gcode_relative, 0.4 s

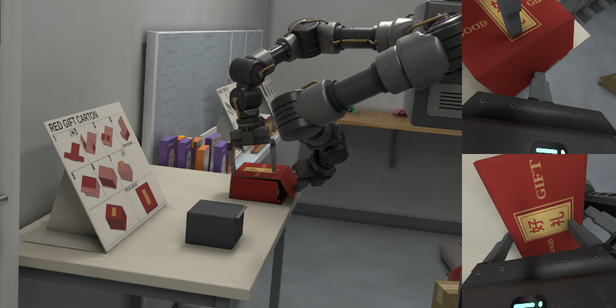R 529 -241 75, -20 4 -98, -98 2 20, 110. L 393 -230 40, 44 -54 -72, -78 -63 0, 0. Base. Camera 245 1699 506, 18 -96 -20, -98 -19 7

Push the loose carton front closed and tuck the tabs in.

T1 G91 G1 X0.0 Y0.0 Z0.0 A0.0 B0.0 C0.0 S110.0
T2 G91 G1 X24.3 Y-1.3 Z-8.4
